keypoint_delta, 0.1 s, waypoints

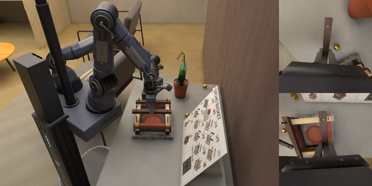R 16 769 895, 0 100 0, -8 0 -100, 19. L 40 868 1175, 1 100 0, 75 0 -66, 19. Base. Camera 937, -4 59 81, 100 6 0

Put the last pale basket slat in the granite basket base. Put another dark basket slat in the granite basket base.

R501501487498500481501500519 L501500500483500513512500488 B500500500
